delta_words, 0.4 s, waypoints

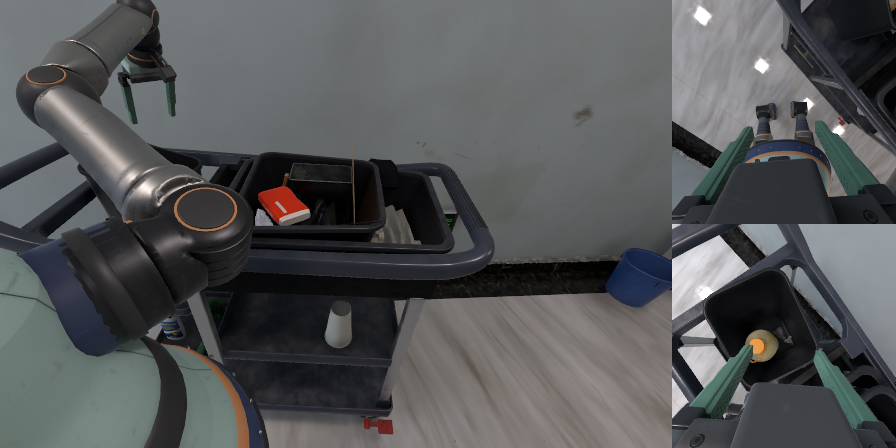R -438 265 757, -27 93 24, 67 1 74, 80. L -493 187 313, 0 100 0, 64 0 77, 80. Camera 1408, 3 61 79, 100 -5 0

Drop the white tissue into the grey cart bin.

R right 4 up 20 near 4 tipaway 0 L right 0
